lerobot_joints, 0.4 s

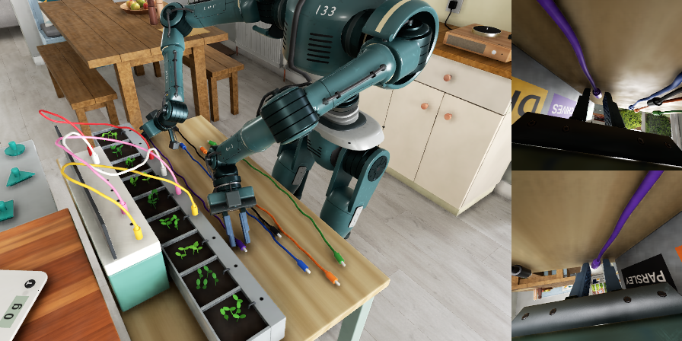R joints 75 48 -124 99 33 -87 -34, 435 -412 17, 27 -72 -64, 94 35 0, 23. L joints 81 4 -132 85 67 -95 -14, 428 171 17, 23 73 -64, -95 31 1, 24. Torso joints 465. Base. Camera 727 670 673, -45 -65 -61, -82 57 0
{"right_j1.pos": 75.4, "right_j2.pos": 48.4, "right_j3.pos": -124.0, "right_j4.pos": 99.2, "right_j5.pos": 33.2, "right_j6.pos": -87.4, "right_j7.pos": -34.1, "right_grip.pos": 21, "left_j1.pos": 81.0, "left_j2.pos": 3.8, "left_j3.pos": -132.5, "left_j4.pos": 85.4, "left_j5.pos": 67.3, "left_j6.pos": -95.0, "left_j7.pos": -14.3, "left_grip.pos": 22, "t1.pos": 465.1, "forward.pos": 0.0, "left.pos": 0.0, "turn_left.pos": 0.0}

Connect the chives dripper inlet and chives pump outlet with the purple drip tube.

{"right_j1.pos": 74.8, "right_j2.pos": 47.7, "right_j3.pos": -123.9, "right_j4.pos": 98.3, "right_j5.pos": 33.2, "right_j6.pos": -87.1, "right_j7.pos": -34.0, "right_grip.pos": 0, "left_j1.pos": 80.4, "left_j2.pos": 3.7, "left_j3.pos": -132.5, "left_j4.pos": 84.5, "left_j5.pos": 67.1, "left_j6.pos": -94.4, "left_j7.pos": -14.8, "left_grip.pos": 0, "t1.pos": 464.9, "forward.pos": 0.1, "left.pos": 0.0, "turn_left.pos": 0.0}
